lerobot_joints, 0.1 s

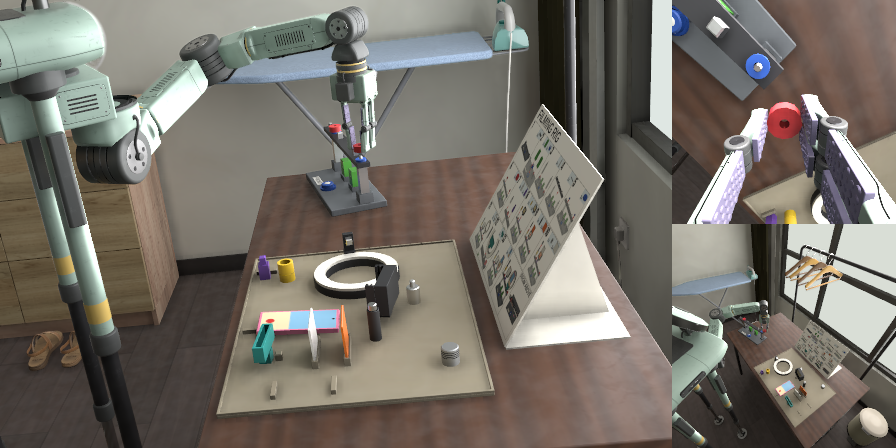R joints -40 106 79 96 72 99 -89, 723 -96 951, 0 -1 -100, 50 -87 0, 28. Torso joints 604. Base. Camera -131 -1684 1497, 41 83 -38, 87 -48 -11
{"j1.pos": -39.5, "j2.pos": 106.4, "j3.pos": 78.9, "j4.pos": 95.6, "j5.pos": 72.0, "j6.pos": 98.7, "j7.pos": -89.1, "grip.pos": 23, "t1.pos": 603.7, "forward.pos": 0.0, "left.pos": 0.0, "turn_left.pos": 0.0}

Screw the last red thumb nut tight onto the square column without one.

{"j1.pos": -41.9, "j2.pos": 105.6, "j3.pos": 79.8, "j4.pos": 93.0, "j5.pos": 73.7, "j6.pos": 98.9, "j7.pos": -83.8, "grip.pos": 16, "t1.pos": 603.7, "forward.pos": 0.0, "left.pos": -0.2, "turn_left.pos": 0.0}
